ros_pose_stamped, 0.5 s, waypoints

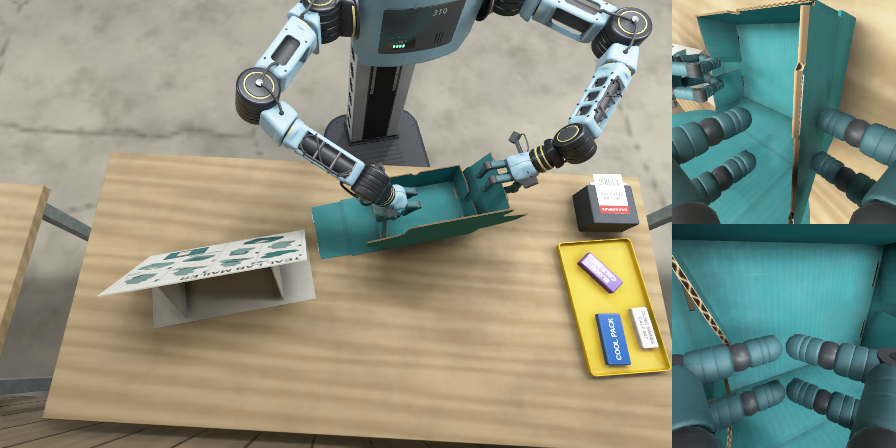R 494 -105 851, 1 45 -89, 0 89 45, 2, tips 18 -9 108, 19 9 109, -19 9 109, -19 -7 107. L 494 98 913, 0 -69 -72, 0 72 -69, 41, tips 19 29 113, 19 -29 113, -19 -29 113, -19 28 113. Base. Camera 839 -349 1857, -32 6 -95, 19 98 0
right_pose: {position: {x: 0.4941, y: -0.1054, z: 0.8507}, orientation: {x: 0.000, y: 0.973, z: 0.230, w: 0.002}}
right_gripper: {position: 0.0015}
right_thumb: {thumb_x: 0.0180, thumb_y: -0.0087, thumb_z: 0.1080}
right_index: {index_x: 0.0186, index_y: 0.0091, index_z: 0.1090}
right_middle: {middle_x: -0.0186, middle_y: 0.0093, middle_z: 0.1089}
right_ring: {ring_x: -0.0186, ring_y: -0.0071, ring_z: 0.1071}
left_pose: {position: {x: 0.4943, y: 0.0981, z: 0.9129}, orientation: {x: -0.003, y: 0.929, z: -0.371, w: 0.002}}
left_gripper: {position: 0.0411}
left_thumb: {thumb_x: 0.0186, thumb_y: 0.0286, thumb_z: 0.1127}
left_index: {index_x: 0.0186, index_y: -0.0288, index_z: 0.1130}
left_middle: {middle_x: -0.0186, middle_y: -0.0286, middle_z: 0.1129}
left_ring: {ring_x: -0.0186, ring_y: 0.0284, ring_z: 0.1126}
base: {forward: 0.0000, left: 0.0000, turn_left: 0.000}

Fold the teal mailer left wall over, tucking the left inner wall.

right_pose: {position: {x: 0.4971, y: -0.1070, z: 0.8425}, orientation: {x: -0.001, y: 0.970, z: 0.241, w: -0.002}}
right_gripper: {position: 0.0050}
right_thumb: {thumb_x: 0.0185, thumb_y: -0.0120, thumb_z: 0.1115}
right_index: {index_x: 0.0186, index_y: 0.0093, index_z: 0.1091}
right_middle: {middle_x: -0.0186, middle_y: 0.0095, middle_z: 0.1090}
right_ring: {ring_x: -0.0186, ring_y: -0.0146, ring_z: 0.1126}
left_pose: {position: {x: 0.4954, y: 0.0737, z: 0.9180}, orientation: {x: -0.003, y: 0.924, z: -0.382, w: -0.001}}
left_gripper: {position: 0.0409}
left_thumb: {thumb_x: 0.0185, thumb_y: 0.0286, thumb_z: 0.1130}
left_index: {index_x: 0.0186, index_y: -0.0287, index_z: 0.1133}
left_middle: {middle_x: -0.0186, middle_y: -0.0291, middle_z: 0.1136}
left_ring: {ring_x: -0.0186, ring_y: 0.0293, ring_z: 0.1130}
base: {forward: 0.0001, left: -0.0001, turn_left: 0.000}
